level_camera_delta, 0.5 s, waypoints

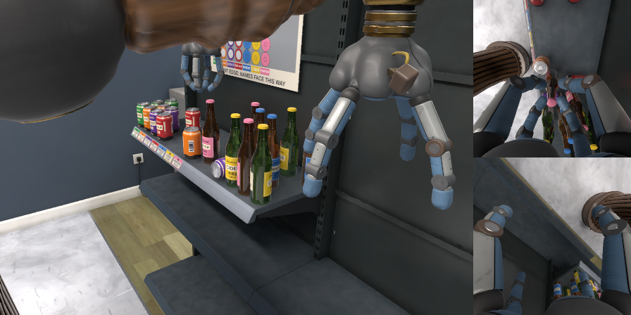R 190 204 467, 0 100 0, -57 0 82, 195, tips 0 -110 179, 109 0 179, 0 109 179, -109 0 179. L -118 236 1228, -1 100 0, 22 0 98, 40, tips 0 31 179, 28 0 179, 0 -28 178, -28 0 179. Base. Camera 502, 0 38 92, 100 -1 0

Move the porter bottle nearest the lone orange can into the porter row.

R500499501500500500500r500500500 L528500452499500499501t500499500i502500501m500499501r499500501 B500500500
